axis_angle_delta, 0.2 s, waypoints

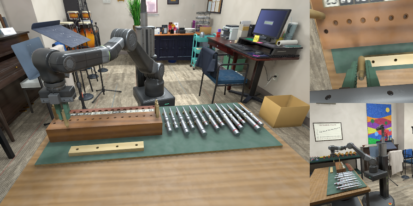R 533 -538 158, 0 -1 -100, 23 97 -1, 15. Base. Camera 1206 -390 541, -83 28 -48, 33 95 0

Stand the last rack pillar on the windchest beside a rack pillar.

position: -4.2 -3.3 -0.1; rotation: 0.37 0.93 0.04 0.2; gripper: 0.7
